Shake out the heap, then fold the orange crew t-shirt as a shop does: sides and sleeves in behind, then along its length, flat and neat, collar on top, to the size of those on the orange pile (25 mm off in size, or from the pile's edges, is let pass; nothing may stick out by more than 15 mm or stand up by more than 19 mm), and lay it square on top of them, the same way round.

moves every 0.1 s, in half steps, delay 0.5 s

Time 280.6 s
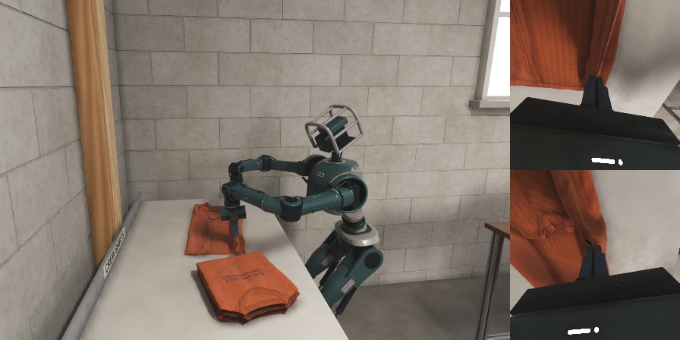C513 R475663709504600500600496509002e512615773 L476667632512599501599488500003e532620589

R481516498503500492500 L489510497
R484520499 L490514498
R484522499500500500500 L490518498500500500500
R484522499 L490516498
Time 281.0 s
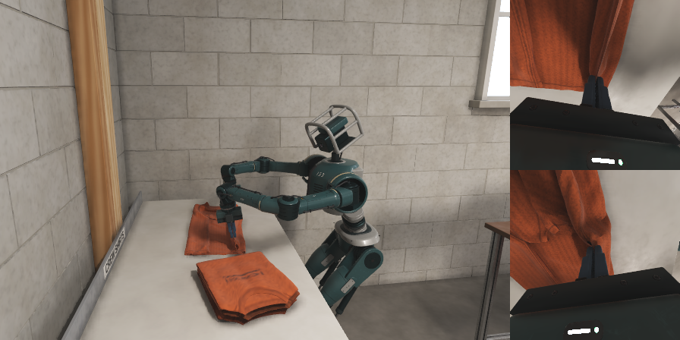C513 R470665709515599501599485507002e509616767 L474669632518598501598482504003e529620593

R486522498 L490516498
R486522498 L490516498500500500500
R486522498 L490518498
R486522498 L490516498
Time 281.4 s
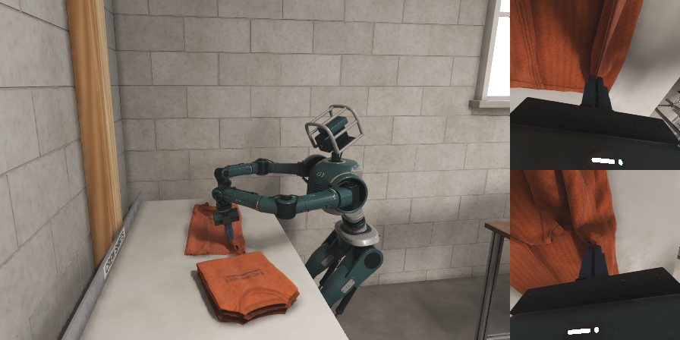C513 R466668708521598502598479507002e507617761 L471671631521598501598479507003e528621597

R491514500 L493510499
hold
hold
hold
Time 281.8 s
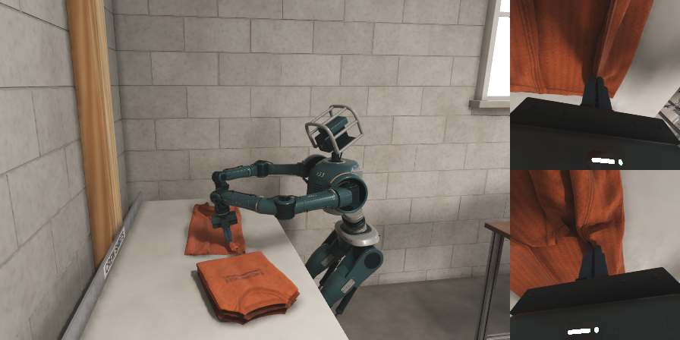C513 R463673708521598501598479506002e507620758 L469674631521598501598479507003e527622599

hold
R499504498500500496500 L497504499500504491500
R497508499500500491500 L496508500502508481500
R498510501500500491500 L496508502501508479500
